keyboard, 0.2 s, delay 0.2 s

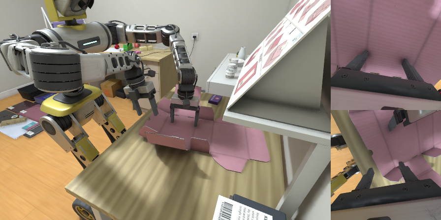R -77 376 599, 25 96 -8, 86 -26 -44, 70. L 78 458 647, -1 100 -6, -96 0 29, 95. Base. Camera 473, -1 52 85, 100 1 0

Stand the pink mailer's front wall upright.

R> d2 f24 w3
